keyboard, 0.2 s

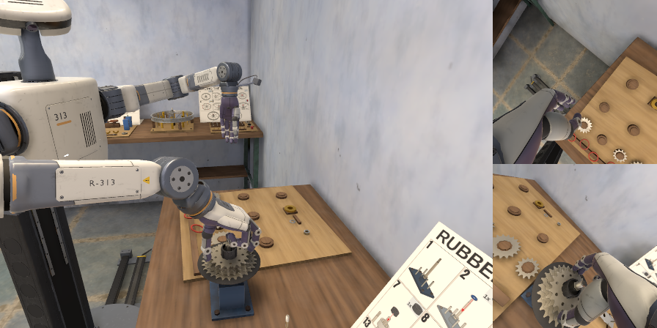R -36 394 511, 0 100 1, 91 -1 41, 78, tips 15 0 124, 24 93 126, 7 93 125, -10 40 66, -22 40 59. L -48 287 1049, -2 74 -68, -3 -68 -74, 31, tips 24 -57 117, 21 -103 125, 4 -103 125, -12 -104 122, -28 -102 103. Base. Camera 526, 0 36 93, 100 0 0

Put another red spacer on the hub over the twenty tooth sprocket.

R> r14 little 0 -1 1 L> x1
